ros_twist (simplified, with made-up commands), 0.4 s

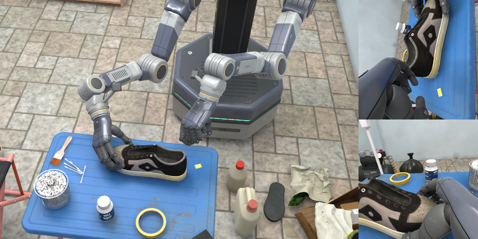R 697 -351 491, 30 68 -67, 95 -20 22, 76, tips 15 0 125, 21 92 126, 4 92 126, -13 90 122, -28 91 109. L 663 -131 537, 33 27 -91, -64 77 0, 11, tips 17 -28 107, 18 -66 108, 6 -43 74, -10 -40 66, -21 -39 60. Camera 1400 -169 1518, -64 -2 -77, -7 100 3

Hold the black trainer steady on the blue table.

right_twist: {linear: {x: -0.016, y: -0.004, z: -0.002}, angular: {x: 0.00, y: 0.00, z: -0.30}}
right_gripper: {position: 0.061}
right_thumb: {thumb_x: 0.000, thumb_y: 0.003, thumb_z: -0.002}
right_index: {index_x: 0.000, index_y: 0.000, index_z: 0.000}
right_middle: {middle_x: 0.000, middle_y: 0.000, middle_z: 0.000}
right_ring: {ring_x: 0.000, ring_y: 0.000, ring_z: 0.000}
right_little: {little_x: 0.000, little_y: 0.000, little_z: 0.000}
left_twist: {linear: {x: 0.000, y: 0.000, z: 0.000}, angular: {x: 0.00, y: 0.00, z: 0.00}}
left_gripper: {position: 0.011}
left_thumb: {thumb_x: 0.000, thumb_y: 0.000, thumb_z: 0.000}
left_index: {index_x: 0.000, index_y: 0.000, index_z: 0.000}
left_middle: {middle_x: 0.000, middle_y: 0.000, middle_z: 0.000}
left_ring: {ring_x: 0.000, ring_y: 0.000, ring_z: 0.000}
left_little: {little_x: 0.000, little_y: 0.000, little_z: 0.000}
